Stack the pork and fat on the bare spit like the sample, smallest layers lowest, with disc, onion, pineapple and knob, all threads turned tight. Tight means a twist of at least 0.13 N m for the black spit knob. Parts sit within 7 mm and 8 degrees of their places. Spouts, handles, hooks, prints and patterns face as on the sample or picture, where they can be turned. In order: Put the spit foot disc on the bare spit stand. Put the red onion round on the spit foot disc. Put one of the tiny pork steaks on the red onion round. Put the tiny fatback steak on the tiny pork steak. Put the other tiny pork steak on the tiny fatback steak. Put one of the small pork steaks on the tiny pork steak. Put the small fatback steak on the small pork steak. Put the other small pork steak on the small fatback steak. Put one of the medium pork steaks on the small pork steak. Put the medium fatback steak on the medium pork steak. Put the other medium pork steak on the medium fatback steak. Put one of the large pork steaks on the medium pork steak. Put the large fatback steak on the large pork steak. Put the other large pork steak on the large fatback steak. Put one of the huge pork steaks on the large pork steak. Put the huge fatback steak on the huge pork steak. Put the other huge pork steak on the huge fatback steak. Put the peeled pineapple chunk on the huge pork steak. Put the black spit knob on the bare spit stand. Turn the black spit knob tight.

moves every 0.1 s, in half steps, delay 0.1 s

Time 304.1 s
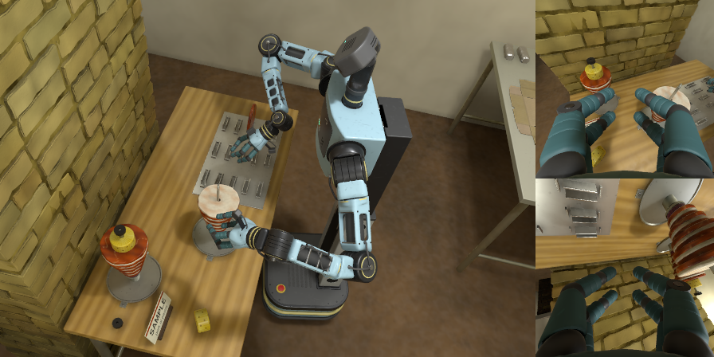C551 R504821535432571479515485402021t519482631i519519631m481519631r481482631e535754617 L494771418427548549556500583026t519521631i519479631m481479631r481521631e598786400

R492516632569452468500e566434569
R498516634566448466500e578466570
R506516634561446462500e585494567
R513518634555446460500e581504555
R520520634551446460500e575508546
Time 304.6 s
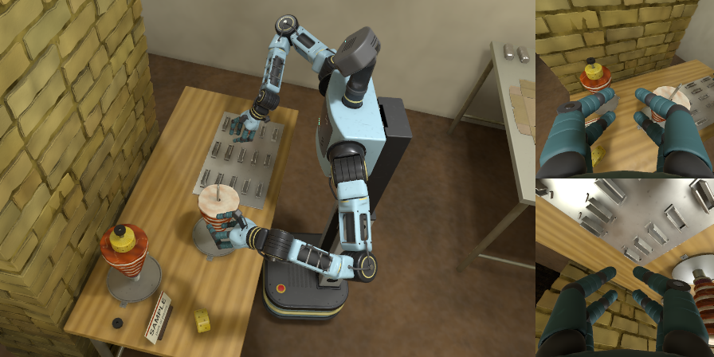C551 R504826564458591497552521417021t519482631i519519631m481519631r481482631e551746632 L494771418427548549556500583026t519521631i519479631m481479631r481521631e598786400

R523522634546446459500e567508537
R527524635540446457500e564512531
R531524632534448458500
R534524629530450458500
R534524625526454460500
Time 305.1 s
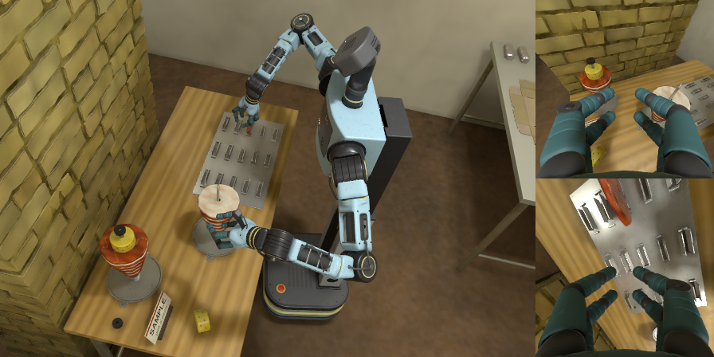C551 R511831592485598512585519451021t519482631i519519631m481519631r481482631e566749639 L494771418427548549556500583026t519521631i519479631m481479631r481521631e598786400

R534522615521458463500
R532520606518462468500
R528518588514470473500
R524514571511478478500
R516510543508486486500
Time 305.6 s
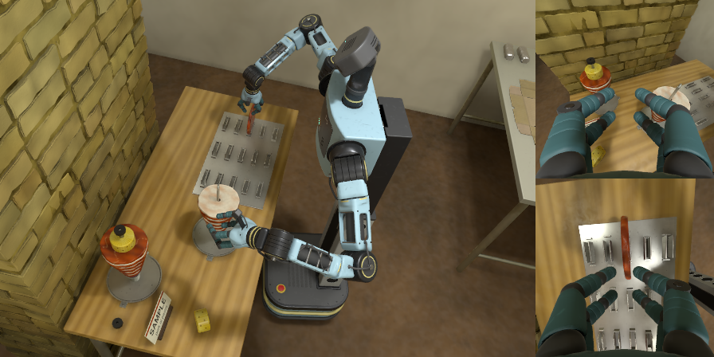C551 R517835612502598522597504476021t519482631i519519631m481519631r481482631e572750641 L494771418427548549556500583026t519521631i519479631m481479631r481521631e598786400

R509504521
R504500508501498498500
hold
hold
R500504500
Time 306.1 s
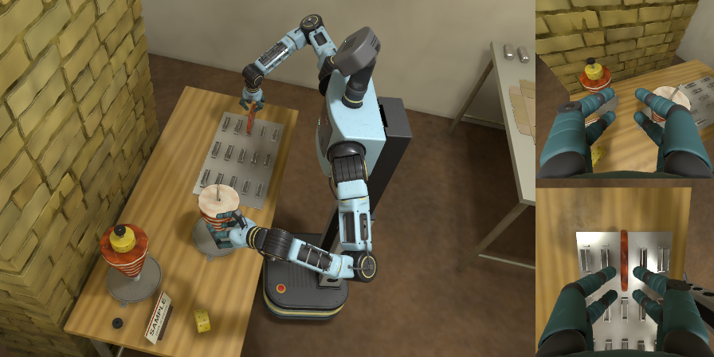C551 R518836617505597524598500480021t519482631i519519631m481519631r481482631e573750641 L494771418427548549556500583026t519521631i519479631m481479631r481521631e598786400

R500512500
R500526503
R503536507502500501500
R503544510
R505544511
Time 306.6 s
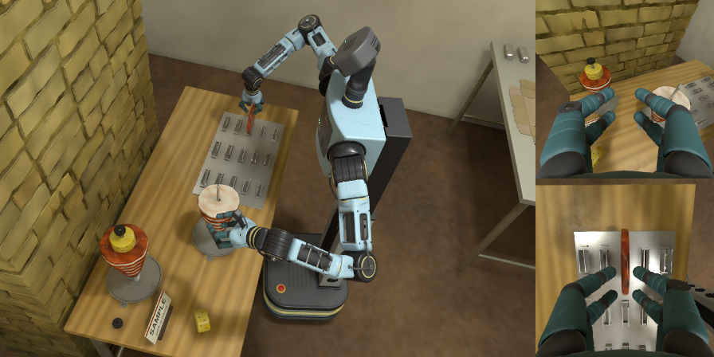C551 R518841617505597524598500480021t519482631i519519631m481519631r481482631e572750641 L494771418427548549556500583026t519521631i519479631m481479631r481521631e598786400

R503534510
R503524507
Re500510497
hold
hold
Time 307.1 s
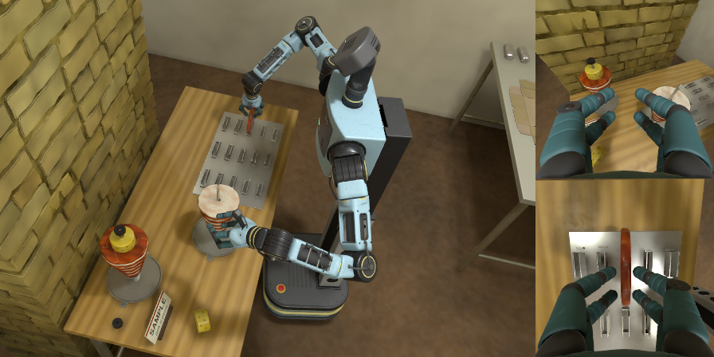C551 R518847619505597524598500480021t519482631i519519631m481519631r481482631e569752640 L494771418427548549556500583026t519521631i519479631m481479631r481521631e598786400

Rt500505500i500496500m500495500r500504500
hold
Rt500505500i500496500m500495500
Rt500505500i500496500m500495500r500504500
Rt500505500i500496500m500495500r500504500
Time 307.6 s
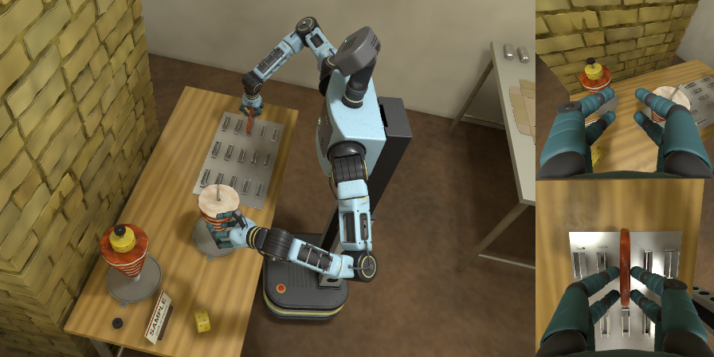C551 R518847619505597525598500480011t519487631i519514631m481514631r481486631e570752640 L494771418427548549556500583026t519521631i519479631m481479631r481521631e598786400

Rt500500499i500498500m500500499r500504500
Rt500504498i500495498m500494497r500504498
Rt500511495i500484493m500483492r500514493
Rt500518492i500475487m500473487r500523488
Rt500519491i500473485m500472485r500525486
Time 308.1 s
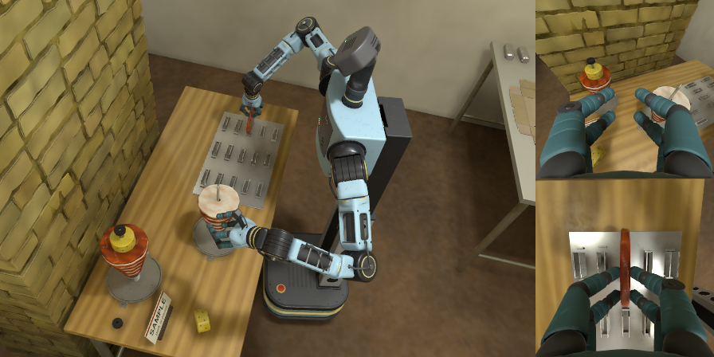C551 R518847619505597525598500480007t519489630i519512630m481511630r481489630e570752640 L494771418427548549556500583026t519521631i519479631m481479631r481521631e598786400

R503498500
R503492500r500525486
R503484500
R503470500
R503456500
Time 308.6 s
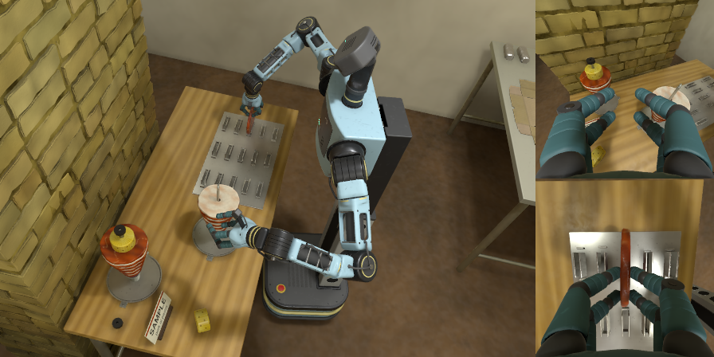C551 R518845619505597524598500480006t519490630i519512630m481511630r481489630e571752641 L494771418427548549556500583026t519521631i519479631m481479631r481521631e598786400

R503440500
R501428498
R501430498
R501442498
R503464500
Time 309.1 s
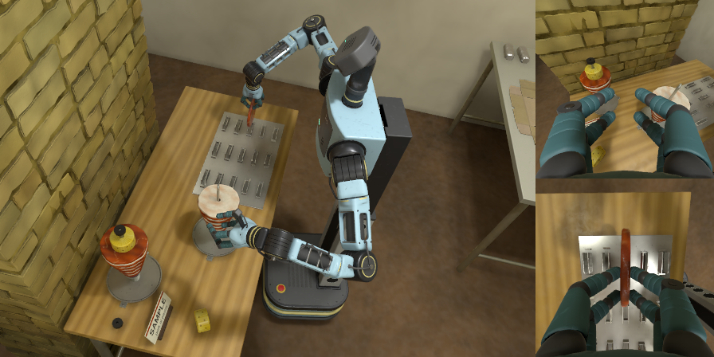C551 R518832619504597524598501480006t519490630i519512630m481511630r481489630e577750642 L494771418427548549556500583026t519521631i519479631m481479631r481521631e598786400

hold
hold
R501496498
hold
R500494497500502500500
